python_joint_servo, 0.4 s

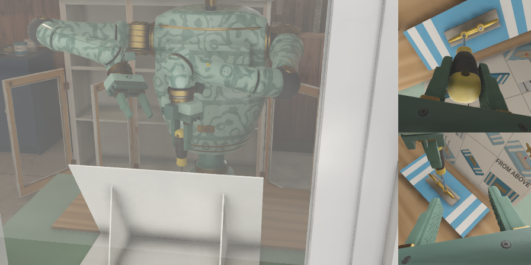R joints 113 65 -112 139 -135 47 -161, 435 -141 292, 55 52 -65, 79 -58 20, 60. L joints 82 5 -71 79 123 -132 -98, 482 -14 230, -1 0 -100, 60 80 -1, 33. Torso joints 375. Base. Camera 1629 220 681, -93 -15 -34, -16 99 0
right.servo_j([1.980, 1.128, -1.950, 2.418, -2.357, 0.825, -2.813])
right.gripper.move(0.060)
left.servo_j([1.438, 0.085, -1.239, 1.382, 2.138, -2.309, -1.710])
left.gripper.move(0.033)
torso.move(0.375)
base.move(0.000, 0.000, 0.000)

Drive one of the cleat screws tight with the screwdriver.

right.servo_j([1.974, 1.126, -1.951, 2.417, -2.363, 0.823, -2.809])
left.servo_j([1.310, 0.029, -1.066, 1.379, 2.121, -2.551, -2.529])
left.gripper.move(0.023)
torso.move(0.376)
